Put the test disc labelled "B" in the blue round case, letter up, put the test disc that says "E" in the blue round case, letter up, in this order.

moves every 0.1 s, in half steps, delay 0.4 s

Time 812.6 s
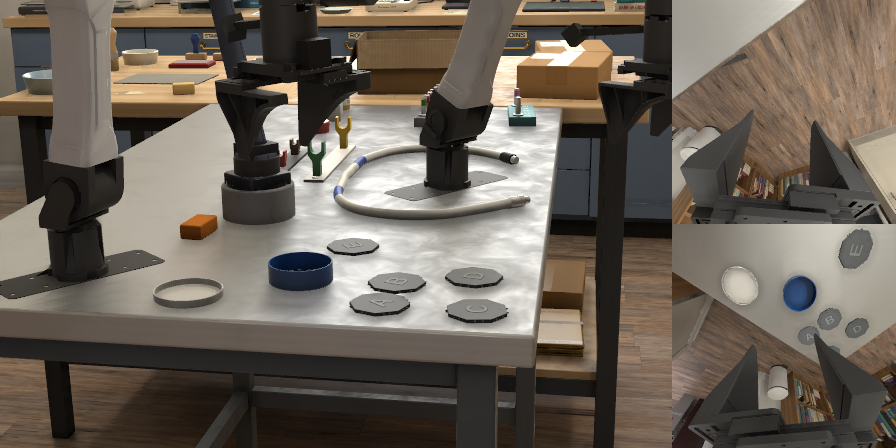C516 R485563540500600501578500563075 L594573591499600500578501563075

hold
R508508502499508502500
R519520505501522504500
R533534507501534504500
R545544509501538504500
R559548511499540502500
R574548511498540499500
R580550512496542499500
R582552513496542499500
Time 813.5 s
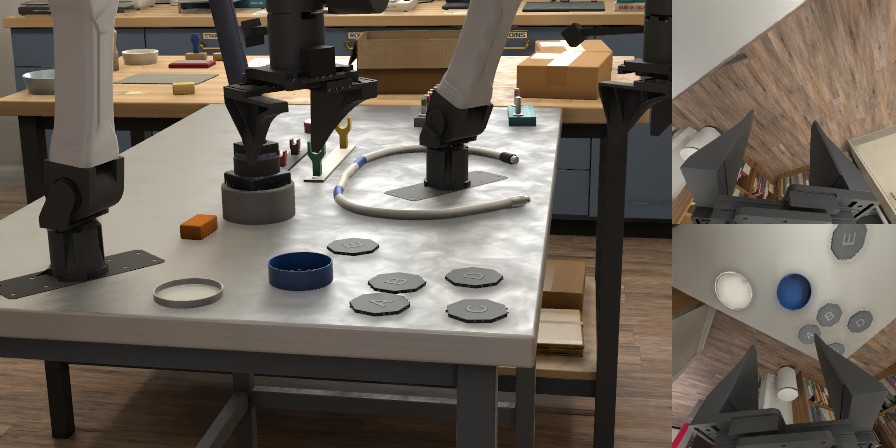C516 R488566541499600501585500552075 L594573591499600500578501562075

R580552512497542497500
R579556514497540497500
R567560515498540499500
R549566516499540502500
R534564512499538504500
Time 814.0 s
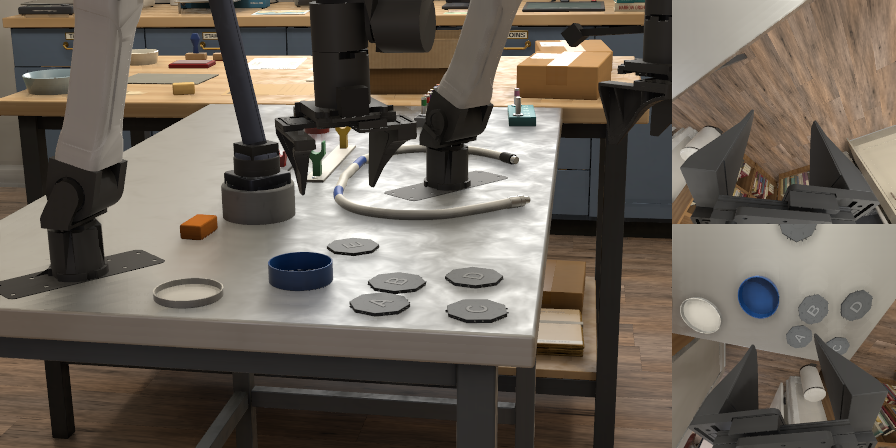C516 R503576544499600501597501524075 L594573591499600500578501563075

R523558508499534504500
R515544506501524504500
hold
hold
hold
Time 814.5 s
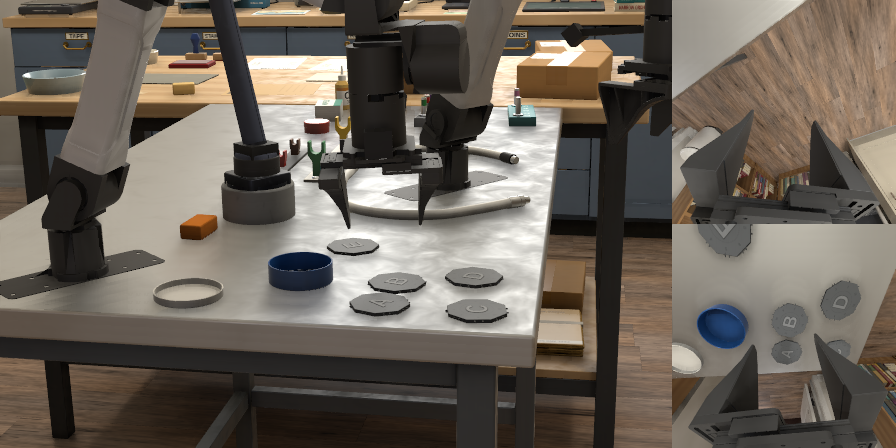C516 R514587547500600500600500495075 L594573591499600500578501563075

R499534498503500505500
R500554494504500507500
R501572496506500508500
R501574496506500508500
R499562496
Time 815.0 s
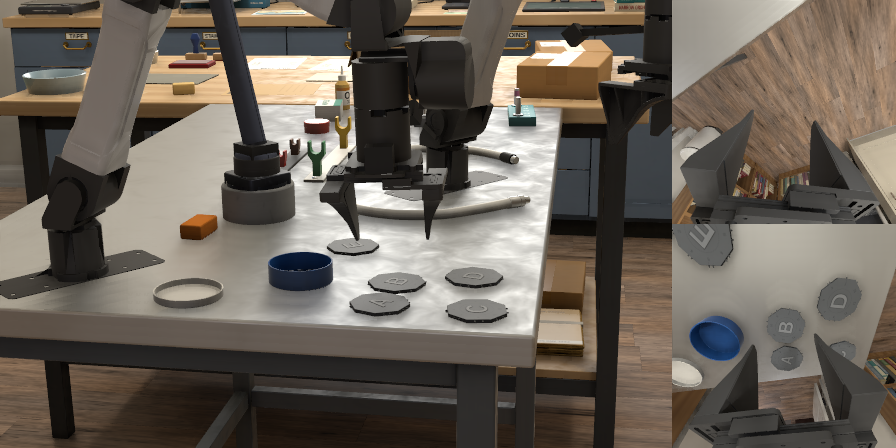C516 R516590547500600500599500487075 L594573591499600500578501563075

R497546497
R496530499
hold
hold
R496518501501500502483
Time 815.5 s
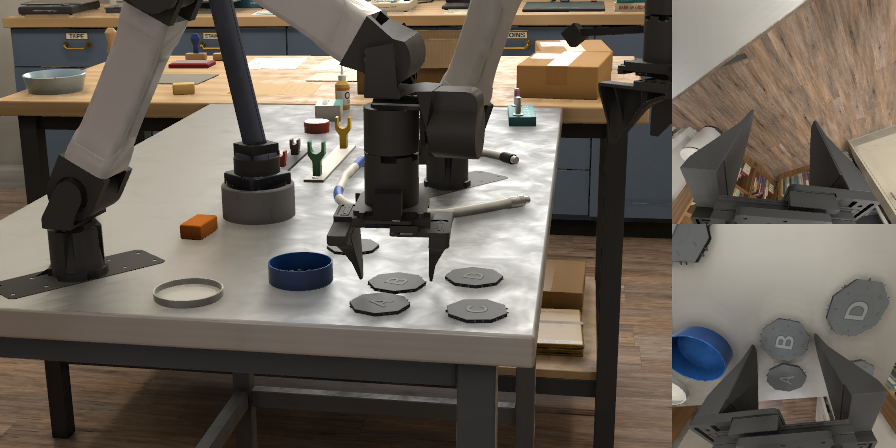C516 R517602546496600502599504487075 L594573591499600500578501563075

hold
hold
hold
R496500499501500502500
R499470496501500498500
R497442497501496498490
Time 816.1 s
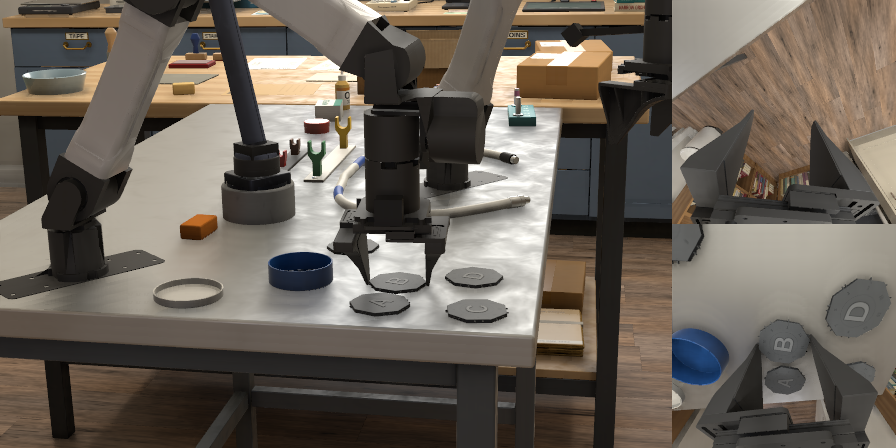C516 R517603546497600502599504487064 L594573591499600500578501563075

R490422499500488494500
R469424506498482491500
R439444516498478491500
R412470523500476494500
R399492527501476498500
R404502523501476498500
R418504516501476496500
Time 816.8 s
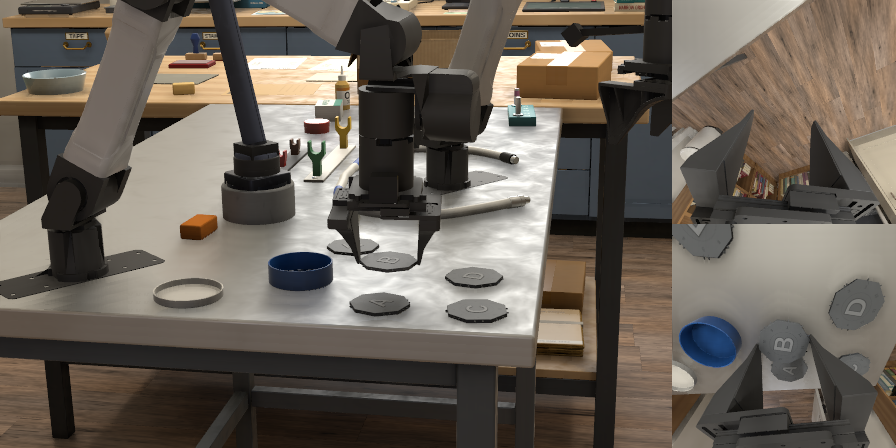C516 R514595546496600503600504493064 L594573591499600500578501562075

R439504510501478496500
R456506508501480496500
R473506507501486496500
R484504504
hold
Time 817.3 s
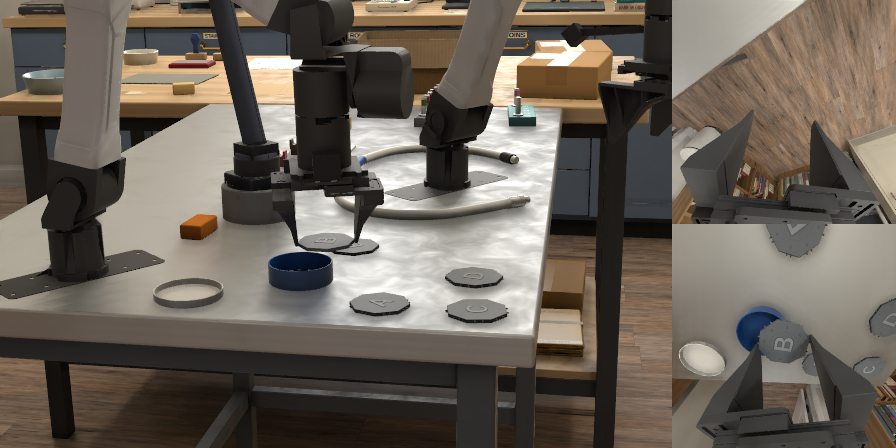C516 R496592551498600502599501510064 L594573591499600500578501562075

hold
hold
R498508499502492501500
R499520498501488502500
R499524498503486505500
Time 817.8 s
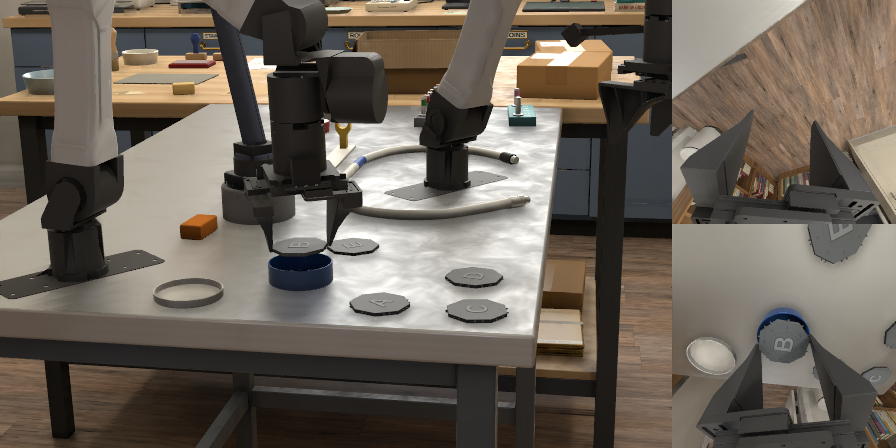C516 R490593552499600502598501519064 L594573591499600500578501562075

R496526499505490505500
R496520499503492505500
R500514500
R499510502501498502500
hold
R498506499
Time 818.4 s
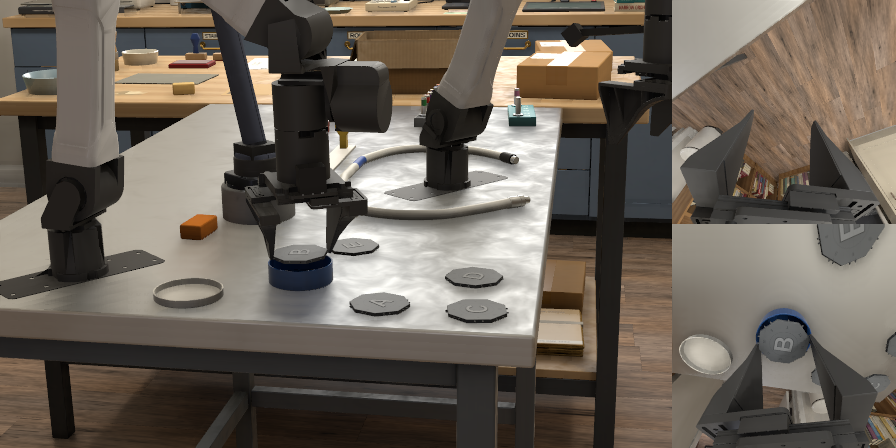C516 R490596551497600503597502526064 L594573591499600500578501563075

hold
R498506501501498502511
hold
hold
hold
R500502500
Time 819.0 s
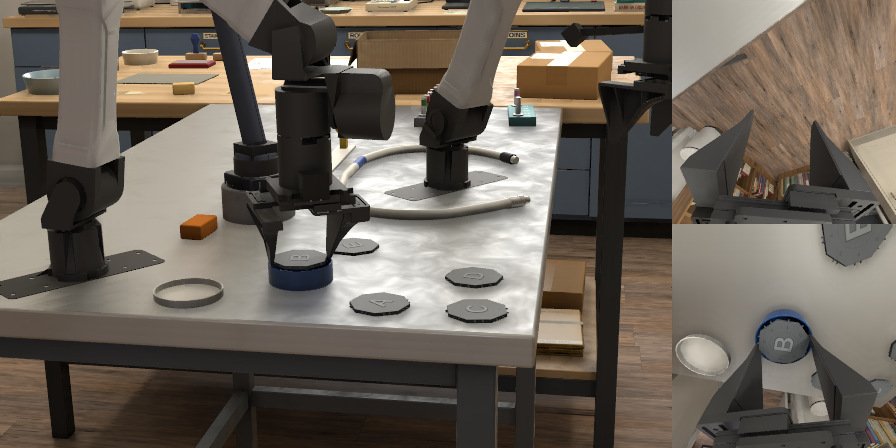C516 R490597551496600503596503527064 L594573591499600500578501563075

R504480501500500500500
R509456505501498496500
R520456524501486498500
R532468549501474498500
R542486572500466500500
R547500584499464502500
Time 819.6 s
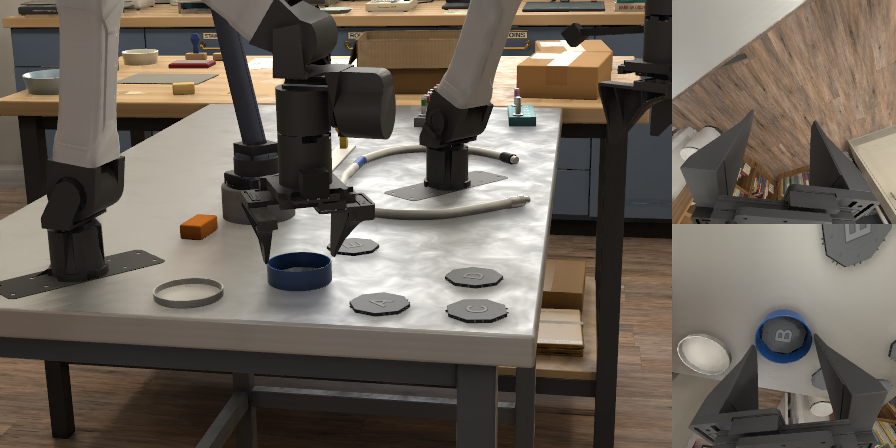C516 R490596552496600503596503528075 L594573591499600500578501562075

R548508588499462502500
R546508586498460501500
R541506576498460501500
R535506566498462499500
R526506553498466499500
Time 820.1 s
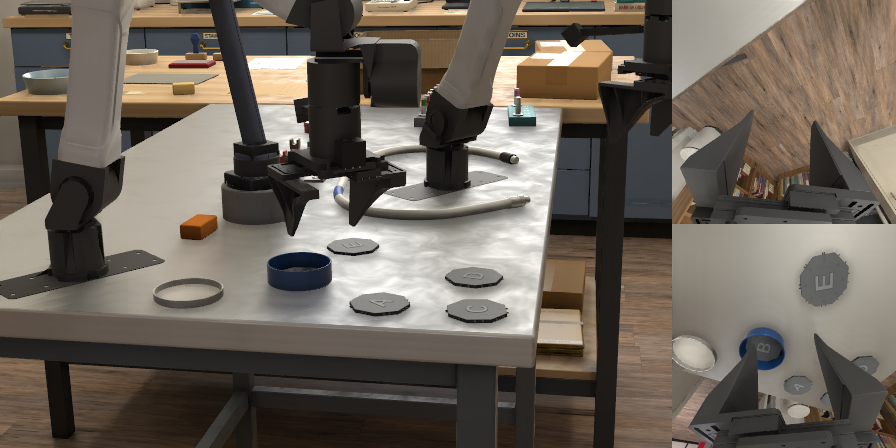C516 R497591564496600503589503546075 L594573591499600500578501563075

R518506540498472501500
R509504526498482501500
R505504512
hold
R504502501499496502500
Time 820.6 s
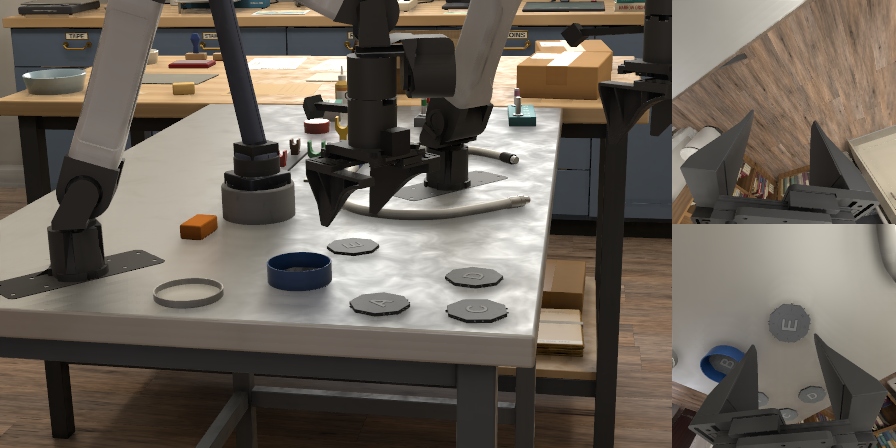C516 R505592578496600501574502568075 L594573591499600500578501563075

hold
R502502501
R500506500
R497520497
R493536494
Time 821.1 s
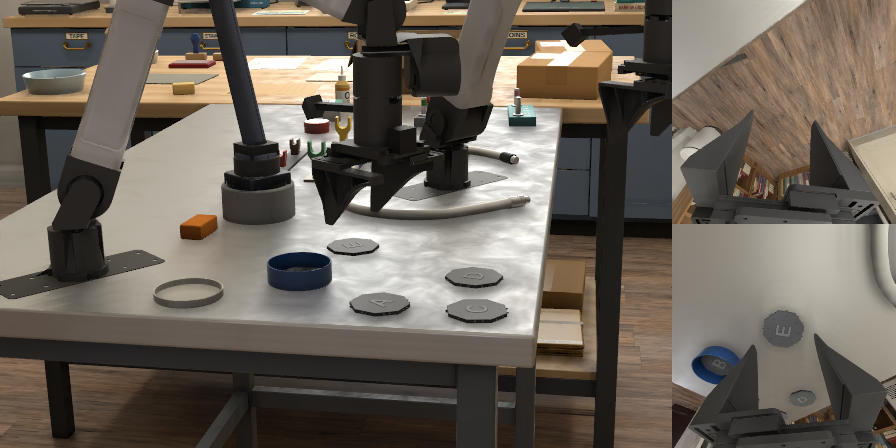C516 R506592581496600500570503571075 L594573591499600500578501562075

R491552493
R491558493499496504500
R495550495
R497538495
R497526495
hold
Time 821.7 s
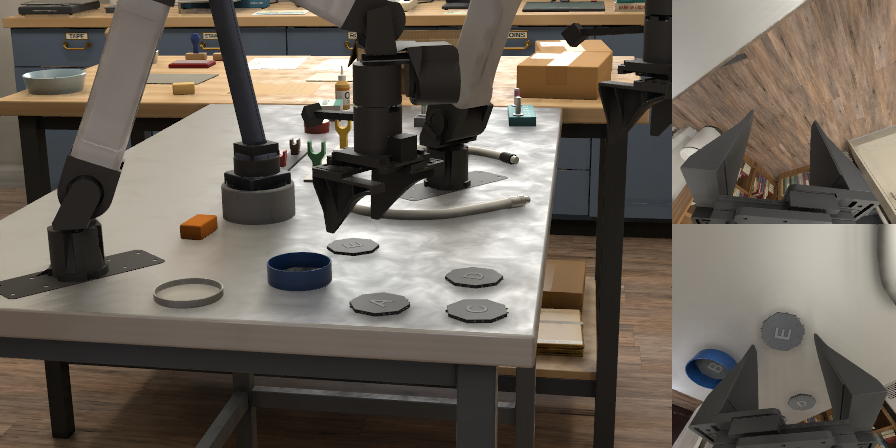C516 R505596580497600500570502572075 L594573591499600500578501563075

hold
hold
R495512495499500504483
hold
hold
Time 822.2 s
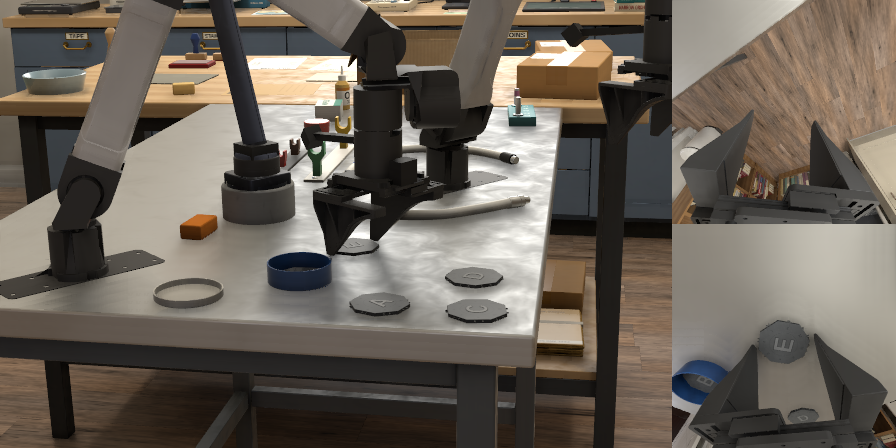C516 R506602580497600500569502572075 L594573591499600500578501563075

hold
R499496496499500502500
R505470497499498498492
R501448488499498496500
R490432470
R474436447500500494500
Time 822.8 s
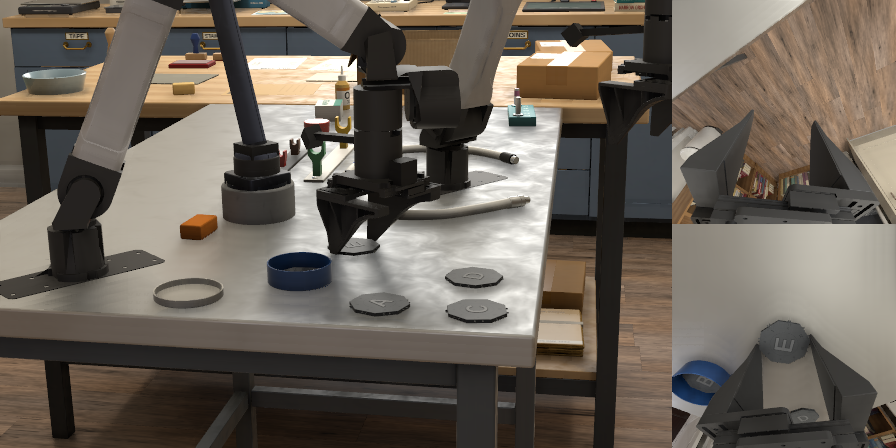C516 R506602580496600501569502572064 L594573591499600500578501563075

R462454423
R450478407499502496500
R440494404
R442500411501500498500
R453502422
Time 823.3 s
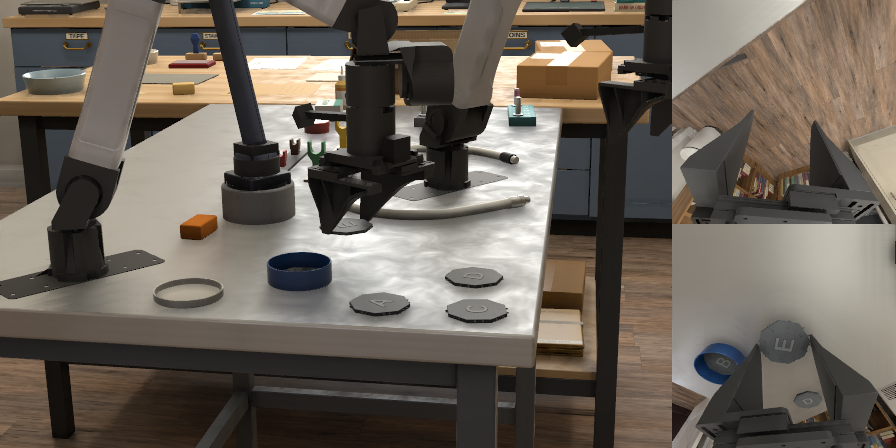C516 R503593575497600501569501573065 L594573591499600500578501563075

R466502438501500496500
R475504456
R483504472
hold
hold
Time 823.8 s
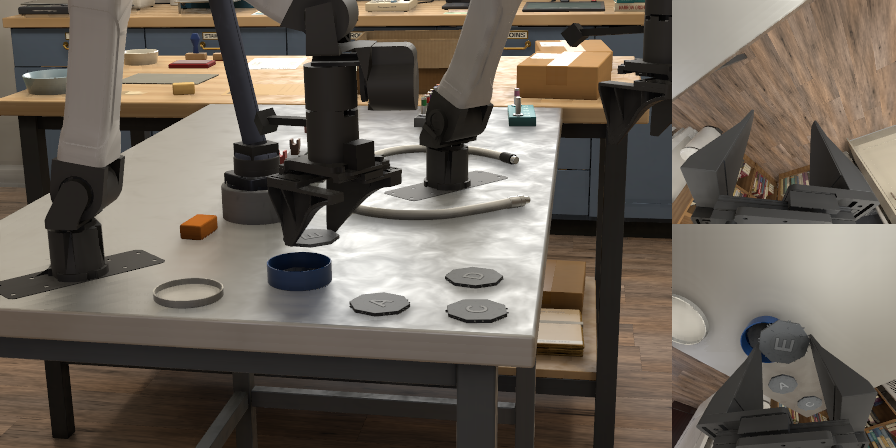C516 R492592556499600501569500572064 L594573591499600500578501562075

hold
R499508498502494501500
R497518495503488505500
R497522495502486507500
R497524497502488507500
